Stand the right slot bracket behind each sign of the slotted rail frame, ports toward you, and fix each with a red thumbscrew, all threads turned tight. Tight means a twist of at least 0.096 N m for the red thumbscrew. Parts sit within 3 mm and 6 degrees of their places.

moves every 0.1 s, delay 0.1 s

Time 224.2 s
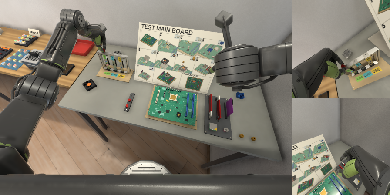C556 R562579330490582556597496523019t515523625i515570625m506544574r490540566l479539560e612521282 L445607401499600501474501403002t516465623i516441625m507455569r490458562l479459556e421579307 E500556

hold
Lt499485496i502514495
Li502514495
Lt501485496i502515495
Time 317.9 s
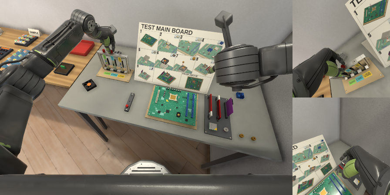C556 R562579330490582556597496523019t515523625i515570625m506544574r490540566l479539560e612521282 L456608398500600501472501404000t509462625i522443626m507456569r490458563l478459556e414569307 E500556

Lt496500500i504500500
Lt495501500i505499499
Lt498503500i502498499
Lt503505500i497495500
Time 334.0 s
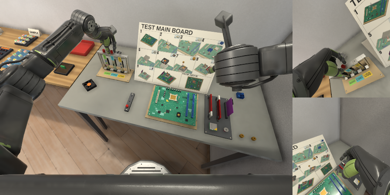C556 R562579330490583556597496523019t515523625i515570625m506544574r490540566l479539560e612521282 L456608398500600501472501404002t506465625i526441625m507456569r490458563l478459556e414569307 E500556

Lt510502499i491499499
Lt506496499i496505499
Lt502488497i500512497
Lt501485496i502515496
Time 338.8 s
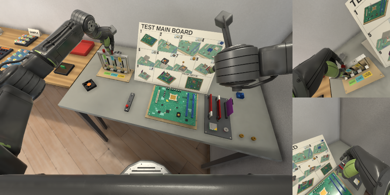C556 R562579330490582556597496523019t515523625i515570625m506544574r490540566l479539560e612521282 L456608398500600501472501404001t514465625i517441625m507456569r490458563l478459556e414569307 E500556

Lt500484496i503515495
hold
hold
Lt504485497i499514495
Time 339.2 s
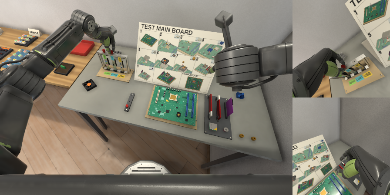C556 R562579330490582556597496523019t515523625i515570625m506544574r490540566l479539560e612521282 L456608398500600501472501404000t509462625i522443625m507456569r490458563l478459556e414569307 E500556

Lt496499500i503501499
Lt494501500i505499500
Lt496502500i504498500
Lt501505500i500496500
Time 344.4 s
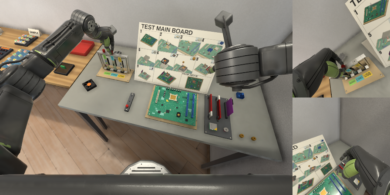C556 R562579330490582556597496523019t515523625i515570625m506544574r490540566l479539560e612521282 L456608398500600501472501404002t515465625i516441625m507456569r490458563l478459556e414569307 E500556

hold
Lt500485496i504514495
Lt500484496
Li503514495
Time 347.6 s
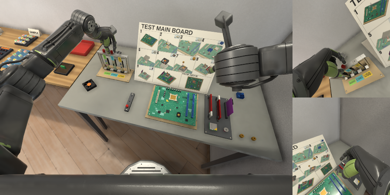C556 R562579330490583556597496523019t515523625i515570625m506544574r490540566l479539560e612521282 L456608398500600501472501404003t506466624i526440625m507456569r490458563l478459556e414569307 E500556

Lt509501500i492500500
Lt505494499i497506499
Lt502487497i501513497
Lt501484496i502515496
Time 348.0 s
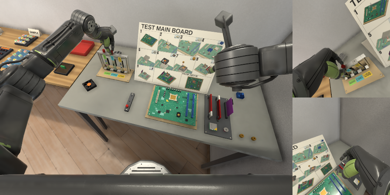C556 R562579330490582556597496523019t515523625i515570625m506544574r490540566l479539560e612521282 L456608398500600501472501404003t517466624i516440625m507456569r490458563l478459556e414569307 E500556

Lt497487497i502514496
Lt497487497
Lt497486496
Li503514495
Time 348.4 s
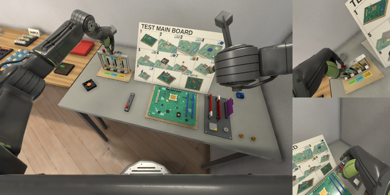C556 R562579330490582556597496523019t515523625i515570625m506544574r490540566l479539560e612521282 L456608398500600501472501404001t514465625i516441625m507456569r490458563l478459556e414569307 E500556

Lt500485496
Lt500484496i503514495
Li502514495
Li502515495
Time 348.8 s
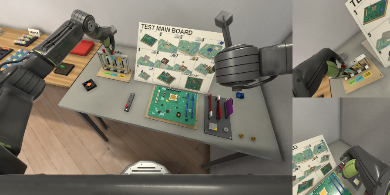C556 R562579330490582556597496523019t515523625i515570625m506544574r490540566l479539560e612521282 L456608398500600501472501404000t510463625i521442625m507456569r490458563l478459556e414569307 E500556

Lt503485497
Lt496499500i503501500
Lt495501500i504498500
Lt496502500i503497500
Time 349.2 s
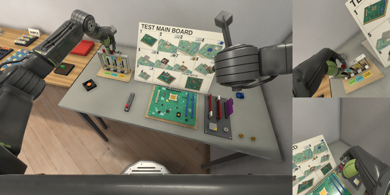C556 R562579330490582556597496523019t515523625i515570625m506544574r490540566l479539560e612521282 L456608398500600501472501404000t506462625i526445625m507456569r490458563l478459556e414569307 E500556

Lt501505500i499495500
Lt507507500i493494500
Lt512506500i489494500
Lt510503500i490498500
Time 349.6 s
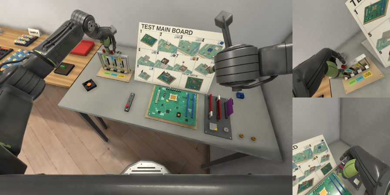C556 R562579330490583556597496523019t515523625i515570625m506544574r490540566l479539560e612521282 L456608398500600501472501404006t511468625i521438625m507456569r490458563l478459556e414569307 E500556

Lt507497499i495503499
Lt502489498i499511498
Lt501485496i502515496
Lt497487497i502514496
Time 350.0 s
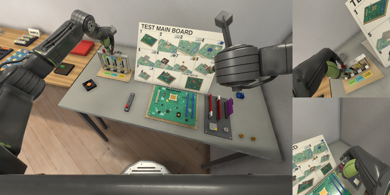C556 R562579330490582556597496523019t515523625i515570625m506544574r490540566l479539560e612521282 L456608398500600501472501404002t517465624i516441625m507456569r490458563l478459556e414569307 E500556

Lt497487496
Li503514495
Lt498486496
Lt499485496i504514495
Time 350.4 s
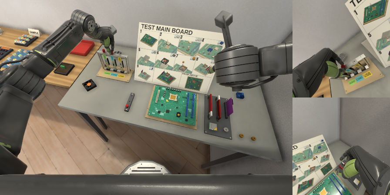C556 R562579330490582556597496523019t515523625i515570625m506544574r490540566l479539560e612521282 L456608398500600501472501404001t514465625i517441625m507456569r490458563l478459556e414569307 E500556

hold
Lt500484496i502515495
Li501515495
Lt502484497
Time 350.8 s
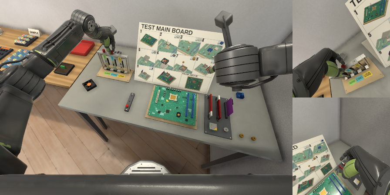C556 R562579330490582556597496523019t515523625i515570625m506544574r490540566l479539560e612521282 L456608398500600501472501404000t510463625i522443625m507456569r490458563l478459556e414569307 E500556

Lt496497500i502502500
L499500499t495500500i503499500
Lt495502500i504498500
Lt499503499i501497499
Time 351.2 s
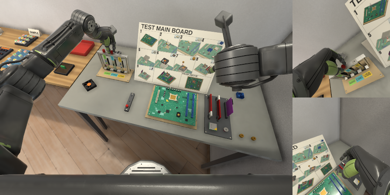C556 R562579330490583556597496523019t515523625i515570625m506544574r490540566l479539560e612521282 L456608398500600501472501404000t504463625i527444625m507456569r490458563l478459556e414569307 E500556

Lt505506500i496494500
Lt510506500i490494500
Lt512505500i490496500
Lt508500499i493501499
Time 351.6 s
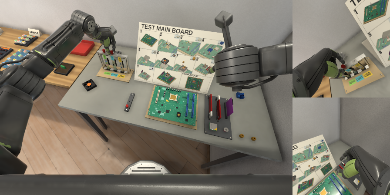C556 R562579330490583556597496523019t515523625i515570625m506544574r490540566l479539560e612521282 L456608398500600501472501404006t511468625i520438625m507456569r490458563l478459556e414569307 E500556

Lt504492498i498508498
Lt501486497i501514497
Lt501485497i502515497
Lt498487497i502514496
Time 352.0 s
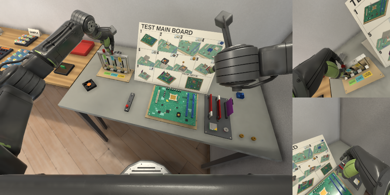C556 R562579330490582556597496523019t515523625i515570625m506544574r490540566l479539560e612521282 L456608398500600501472501404002t516465624i516441625m507456569r490458563l478459556e414569307 E500556

Lt498487496
Lt498486496i503514495
Li504514495
Lt498485496
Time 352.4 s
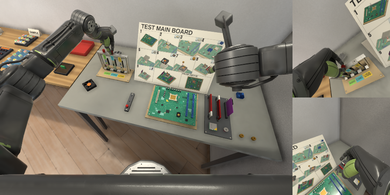C556 R562579330490582556597496523019t515523625i515570625m506544574r490540566l479539560e612521282 L456608398500600501472501404001t515465625i517441625m507456569r490458563l478459556e414569307 E500556

Lt499484496i503515495
hold
Li501515495
Lt503485497
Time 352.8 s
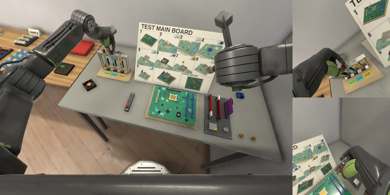C556 R562579330490582556597496523019t515523625i515570625m506544574r490540566l479539560e612521282 L456608398500600501472501404000t509462625i522443626m507456569r490458563l478459556e414569307 E500556

Lt496500500i503501499
Lt495502500i504498500
Lt497503500i503497500
Lt502506500i498495500
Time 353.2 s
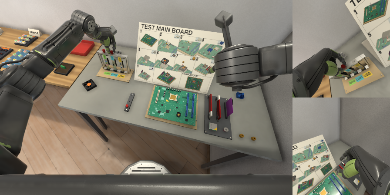C556 R562579330490583556597496523019t515523625i515570625m506544574r490540566l479539560e612521282 L456608398500600501472501404000t504462625i527444625m507456569r490458563l478459556e414569307 E500556

Lt508507500i492494500
Lt512506500i489495500
Lt510502500i491498500
Lt506495499i496505499
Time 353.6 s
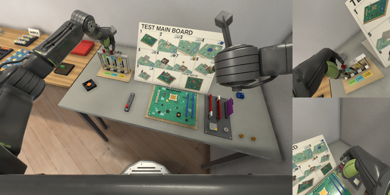C556 R562579330490583556597496523019t515523625i515570625m506544574r490540566l479539560e612521282 L456608398500600501472501404007t513469625i518437625m507456569r490458563l478459556e414570307 E500556

Lt502488497i500512497
Lt501484496i502515496
Lt498487497i503514496
hold
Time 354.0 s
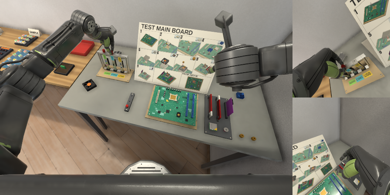C556 R562579330490583556597496523019t515523625i515570625m506544574r490540566l479539560e612521282 L456608398500600501472501404001t517465624i516441625m507456569r490458563l478459556e414570307 E500556

Lt498487496i503514495
Lt499486496
Lt499485496i502514495
Li503515495
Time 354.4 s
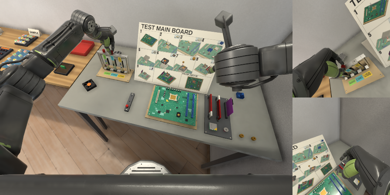C556 R562579330490582556597496523019t515523625i515570625m506544574r490540566l479539560e612521282 L456608398500600501472501404001t513464625i518441625m507456569r490458563l478459556e414569307 E500556

Lt501484496
hold
Lt503485497i499515495
Lt496498500i502502500
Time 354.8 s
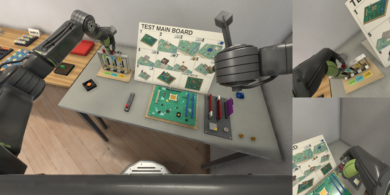C556 R562579330490582556597496523019t515523625i515570625m506544574r490540566l479539560e612521282 L456608398500600501472501404000t509462625i523443625m507456569r490458563l478459556e414569307 E500556

Lt494501500i504500500
Li504498499
Lt500504499i501496499
Lt506506500i495494500
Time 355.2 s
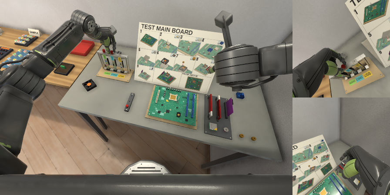C556 R562579330490583556597496523019t515523625i515570625m506544574r490540566l479539560e612521282 L456608398500600501472501404000t504463625i527442625m507456569r490458563l478459556e414569307 E500556

Lt511507500i490494500
Lt511505500i489497500
Lt507499499i494502499
Lt503491498i498510498
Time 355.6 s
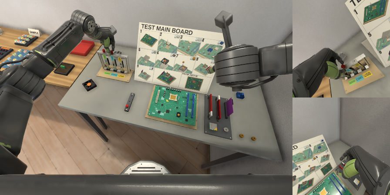C556 R562579330490582556597496523019t515523625i515570625m506544574r490540566l479539560e612521282 L456608398500600501472501404008t515469625i517437625m507456569r490458563l478459556e414570307 E500556

Lt501485497i502515497
Lt498486497i503515496
hold
Lt498487496
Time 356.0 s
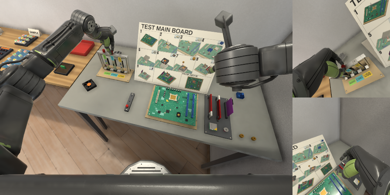C556 R562579330490582556597496523019t515523625i515570625m506544574r490540566l479539560e612521282 L456608398500600501472501404002t516465625i517441625m507456569r490458563l478459556e414569307 E500556

Lt498486496i502514495
Lt498485496
Li503515495
Lt500484496
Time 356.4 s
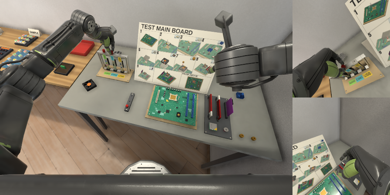C556 R562579330490582556597496523019t515523625i515570625m506544574r490540566l479539560e612521282 L456608398500600501472501404001t513464625i518441625m507456569r490458563l478459556e414569307 E500556

Lt501484496i502515495
Li500515495
Lt495497499i502503499
Lt493499499i503500499
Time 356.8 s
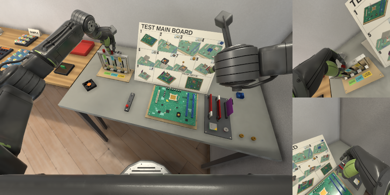C556 R562579330490582556597496523019t515523625i515570625m506544574r490540566l479539560e612521282 L456608398500600501472501404000t510463625i524444625m507456569r490458563l478459556e414569307 E500556

L499500500t493501499i504498499
Lt497502500i502497500
Lt503505500i497495500
Lt509506500i491494500
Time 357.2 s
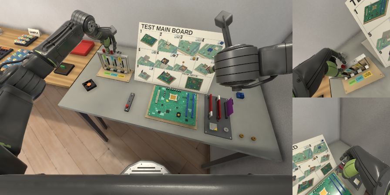C556 R562579330490583556597496523019t515523625i515570625m506544574r490540566l479539560e612521282 L456609398500600501472501404000t504464625i527442625m507456569r490458563l478459556e414569307 E500556

Lt512505500i489495500
Lt509501500i492499500
Lt505494499i497506499
Lt502487497i501513497
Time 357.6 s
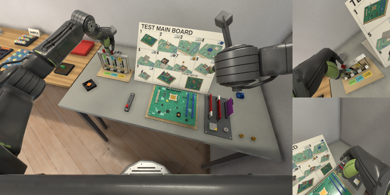C556 R562579330490582556597496523019t515523625i515570625m506544574r490540566l479539560e612521282 L456608398500600501472501404007t516468625i516437625m507456569r490458563l478459556e414570307 E500556

Lt501485496i502516496
Lt497487496
hold
Lt497486496i503514495
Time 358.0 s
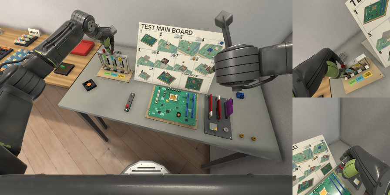C556 R562579330490582556597496523019t515523625i515570625m506544574r490540566l479539560e612521282 L456608398500600501472501404002t516465624i516441625m507456569r490458563l478459556e414569307 E500556

hold
Lt498485496i504514495
Lt499484496
Li503515495
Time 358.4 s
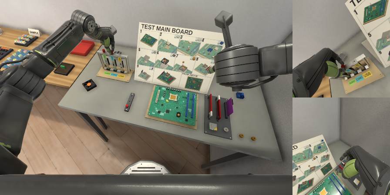C556 R562579330490582556597496523019t515523625i515570625m506544574r490540566l479539560e612521282 L456608398500600501472501404001t514465625i519442625m507456569r490458563l478459556e414570307 E500556

Lt499484496
Lt499484496
Lt499489498i500509497
Lt495495499i503502499
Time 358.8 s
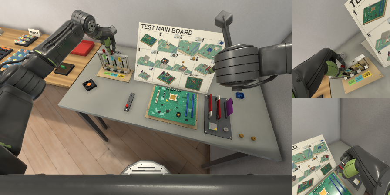C556 R562579330490582556597496523019t515523625i515570625m506544574r490540566l479539560e612521282 L456608398500600501472501404000t513464626i523445625m507456569r490458563l478459556e414570308 E500556

Lt490500499i505497500
Lt492500498i504496500
Lt499503499i499494500
Lt506506500i493494501
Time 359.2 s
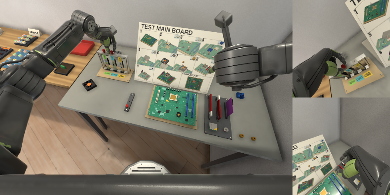C556 R562579330490583556597496523019t515523625i515570625m506544574r490540566l479539560e612521282 L456609398500600501472501404000t505464624i527442625m507456569r490458563l478459556e414569307 E500556

Lt510506500i490495500
Lt499500500i501500500
Lt501500500i499500500m500500502r500500501
Lt504501500i496499501m499500505r500501503l500500502
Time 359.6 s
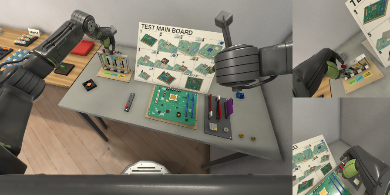C556 R562579330490582556597496523019t515523625i515570625m506544574r490540566l479539560e612521282 L456608398500600501472501404005t509467625i523438625m507456569r490458563l478459556e414570307 E500556

Lm499501505
Lt504505500i495497500
Lr500501501l500501501
hold
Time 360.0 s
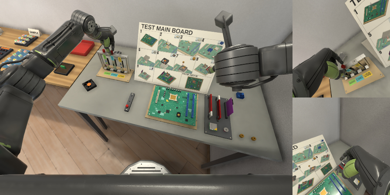C556 R562579330490582556597496523019t515523625i515570625m506544574r490540566l479539560e612521282 L456608398500600501472501404011t515471625i516435626m506457574r490459566l478460558e414570307 E500556

hold
L500499499500500501500l501501501
L500499499501500503500
L501498498502500506500
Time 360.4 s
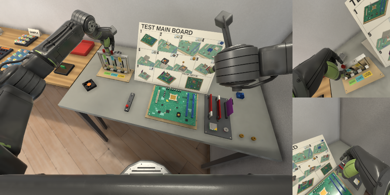C556 R562579330490582556597496523019t515523625i515570625m506544574r490540566l479539560e612521282 L456608398498600501472501404012t515472625i515435625m506457574r490460566l479461559e414569307 E500556

L502498498503500511500
L504499498504500515500
L504499498505500517500
L503499498505500517500
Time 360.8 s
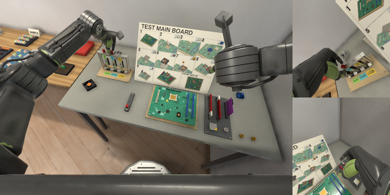C556 R562579330490582556597496523019t515523625i515570625m506544574r490540566l479539560e612521282 L456609398482598506472501404012t515473625i515435625m506457574r490460566l479461559e416569308 E500556

L503500498504500517500
L503500498504500517500
L503500498505500517500
L503500498505500517500
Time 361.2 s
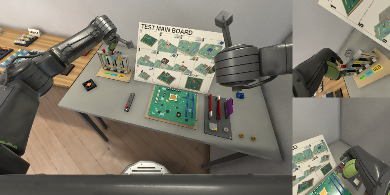C556 R562579330490583556597496523019t515523625i515570625m506544574r490540566l479539560e612521282 L456609398458590513472500404012t515473625i515435625m506457574r490460566l479461559e420568310 E500556

L502500498505500517500
L502500498504500516500
L502500498504500513500
L502500498503500510500
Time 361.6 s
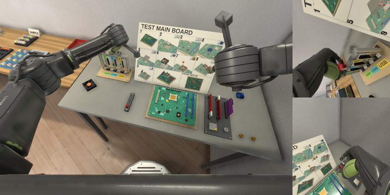C556 R562579330490582556597496523019t515523625i515570625m506544574r490540566l479539560e612521282 L457609398437575519472501404012t515473625i515435625m506457574r490460566l479461559e426568312 E500556

L500500498502500506500
L499500499501500503500
hold
hold
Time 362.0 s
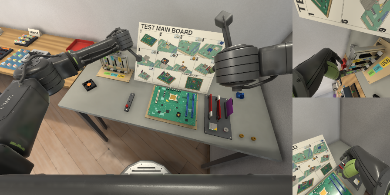C556 R562579330490582556597496523019t515523625i515570625m506544574r490540566l479539560e612521282 L457609398432570521472501404012t515473625i515435625m506457574r490460566l479461559e427568312 E500556

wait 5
L499499498
hold
hold
hold
L498499499499500500500
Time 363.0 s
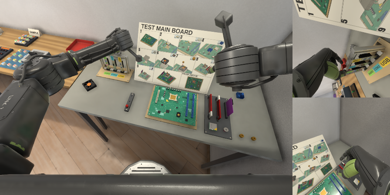C556 R562579330490582556597496523019t515523625i515570625m506544574r490540566l479539560e612521282 L457609398432570521472501404012t515473625i515435625m506457574r490460566l479461559e427568312 E500556

L498500499t500494500i500505500
hold
Lt500494500i500505500
Lt500494500i500505500
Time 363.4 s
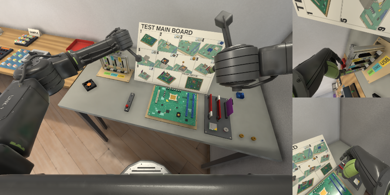C556 R562579330490582556597496523019t515523625i515570625m506544574r490540566l479539560e612521282 L456609398432571520472500404004t515467625i515439626m506457574r490460566l479461559e427568312 E500556

Lt500494500i500501500
Lt500498499i500502499
Lt501487495i502514495m500500499r500499499l500500499
Lt503476489i505526489m500500497r500500497l500500497
Lt504467484i507533483l501500497
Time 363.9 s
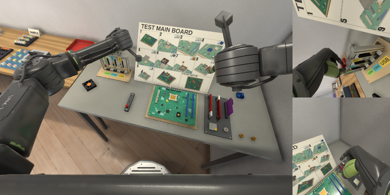C556 R562579330490582556597496523019t515523625i515570625m506544574r490540566l479539560e612521282 L456609398432571520472500404001t515465625i515440626m506457574r490460566l479461559e427568312 E500556

L499499498500504500500m500500497r500500497e495496500
L499499498500508500500m500500497r500500497l501499497
L499499497500513500500t504469485m500500497
L499499497499517500500m500500497r500500497
